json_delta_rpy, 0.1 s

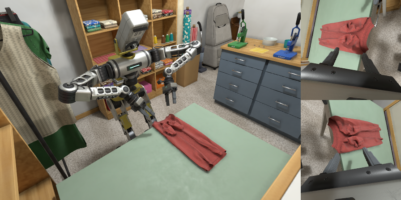R 386 -97 879, 59 41 -70, 76 0 65, 71. L 384 78 878, 59 -40 -70, -77 0 -64, 70. Base. Camera 1031 -527 1523, -68 47 -57, 60 79 -7

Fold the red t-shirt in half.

{"right": {"position": {"x": 1.3, "y": 1.3, "z": -7.6}}, "left": {"position": {"x": 1.4, "y": -2.2, "z": -7.6}}}
